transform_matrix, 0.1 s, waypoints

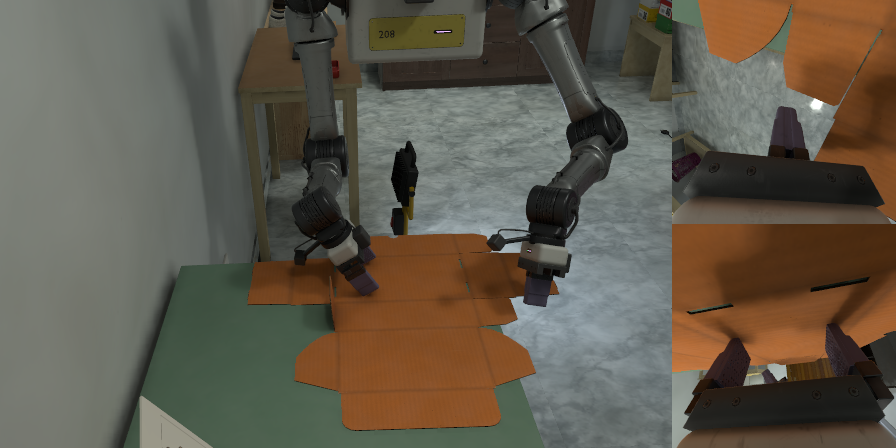R 448 -137 22, 1 54 -84, -100 2 0, 94. L 569 168 31, 47 -19 -86, -88 -8 -46, 0. Base. Camera 1487 -194 783, -85 0 -53, 2 100 -4
right matrix: -0.013 -1.000 0.009 0.448 -0.844 0.016 0.536 -0.137 -0.536 -0.001 -0.844 0.022; gripper: 0.094
left matrix: -0.018 -0.884 0.466 0.569 -0.977 -0.083 -0.195 0.168 0.211 -0.459 -0.863 0.031; gripper: 0.000
base: 0.000 0.000 0.000

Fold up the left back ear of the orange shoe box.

right matrix: -0.015 -1.000 0.017 0.444 -0.850 0.022 0.527 -0.139 -0.527 -0.006 -0.850 0.012; gripper: 0.093
left matrix: -0.017 -0.885 0.465 0.567 -0.977 -0.083 -0.195 0.166 0.211 -0.458 -0.863 0.030
